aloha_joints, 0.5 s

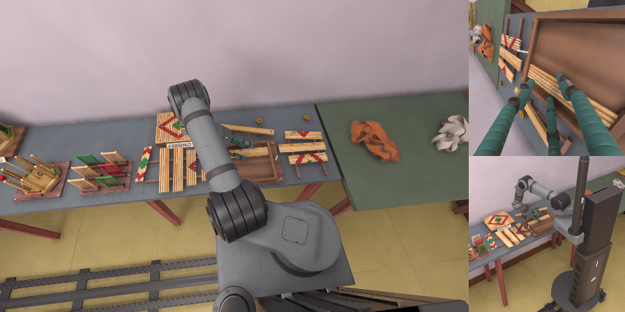R joints -67 49 76 89 -75 59 -4, 487 57 43, 0 -69 -72, -86 36 -35, 55. Torso joints 790. Base. Head -6 61. Camera 5 162 871, 48 -5 -87, -11 -99 0
[-1.167, 0.854, 1.318, 1.552, -1.307, 1.029, -0.076, 0.43, 0.790, 0.000, 0.000, 0.000, -0.108, 1.064]

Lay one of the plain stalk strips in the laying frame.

[-1.258, 0.977, 1.296, 1.567, -1.330, 1.025, 0.259, 0.43, 0.790, 0.000, 0.000, 0.000, -0.109, 1.063]
